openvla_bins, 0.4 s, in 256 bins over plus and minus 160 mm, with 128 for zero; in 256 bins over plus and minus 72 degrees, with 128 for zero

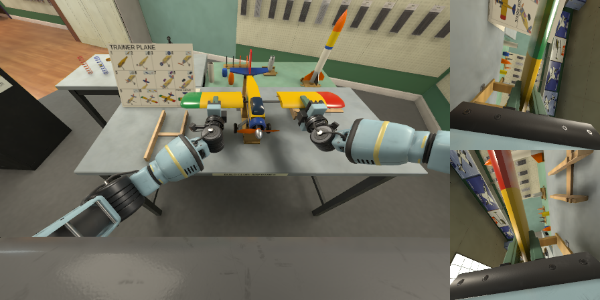R 320 -203 623, -5 -80 60, 1 60 80, 17. L -38 -202 625, 0 -80 60, 0 -60 -80, 17. Base. Head 0 53. Camera 524, 0 -60 -80

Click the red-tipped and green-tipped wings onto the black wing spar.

129 130 126 128 128 128 2 128 127 127 128 129 130 0 128 128 128 128 128
